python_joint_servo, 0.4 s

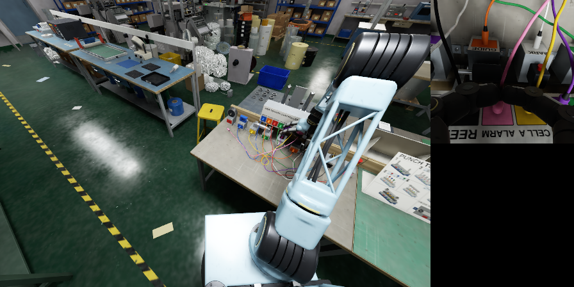R joints 30 36 -7 103 19 27 -106, 672 -402 185, 26 -8 -96, 56 82 8, 0, tips 0 -14 159, 30 106 170, 0 8 160, -30 106 170. Torso joints 544. Base. Camera 16 200 902, 65 -3 -76, -5 -100 0
arm.servo_j([0.526, 0.633, -0.115, 1.801, 0.334, 0.473, -1.854])
arm.gripper.move(0.000)
arm.move_thumb(0.000, -0.014, 0.159)
arm.move_index(0.030, 0.106, 0.170)
arm.move_middle(0.000, 0.008, 0.160)
arm.move_ring(-0.030, 0.106, 0.170)
torso.move(0.544)
base.move(0.000, 0.000, 0.000)

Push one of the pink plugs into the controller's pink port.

arm.servo_j([0.533, 0.628, -0.106, 1.809, 0.336, 0.462, -1.863])
arm.gripper.move(0.014)
arm.move_thumb(0.000, -0.021, 0.159)
arm.move_index(0.030, 0.122, 0.159)
arm.move_middle(0.000, 0.019, 0.160)
arm.move_ring(-0.030, 0.122, 0.159)
